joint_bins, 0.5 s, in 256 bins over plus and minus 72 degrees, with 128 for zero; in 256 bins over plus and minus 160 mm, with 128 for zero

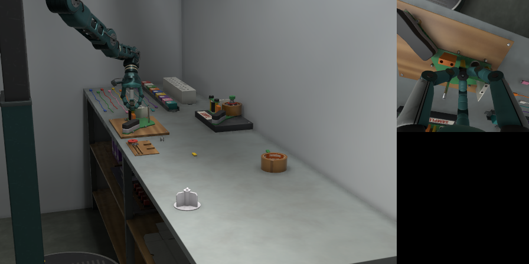R joints -52 52 23 -17 -112 -26, 396 352 897, 0 0 -100, 23 97 0, 19, tips 0 -17 152, 15 9 152, -16 9 152. Torso joints 776. Base. Camera -117 -2298 1526, 29 92 -27, 95 -30 0

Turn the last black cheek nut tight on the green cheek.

125 117 152 111 126 96 36 128 120 131 137 132 132 119 133 132 128 128 128 128
